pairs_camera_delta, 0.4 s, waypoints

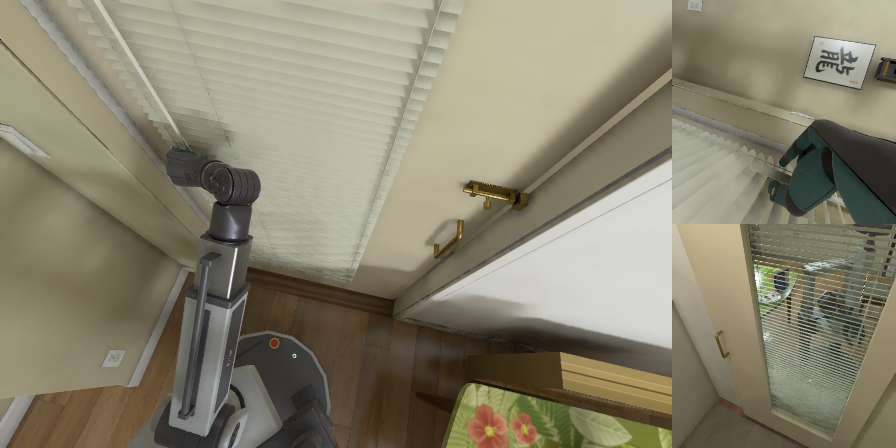R -340 -150 713, -24 -57 79, -97 21 -14, 7, tips 15 29 122, 15 66 123, 7 36 86, -8 31 79, -18 32 70. Camera 1787, 5 -42 -91

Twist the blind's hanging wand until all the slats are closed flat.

position x=+1 y=-1 z=+1 rotation rx=+0.2 ry=-4.5 rz=-9.1 grip=-1 thumb thumb_x=+0 thumb_y=+0 thumb_z=+0 index index_x=-1 index_y=+0 index_z=+0 middle middle_x=+0 middle_y=+0 middle_z=+0 ring ring_x=+0 ring_y=+0 ring_z=-1 little little_x=+0 little_y=+0 little_z=+1
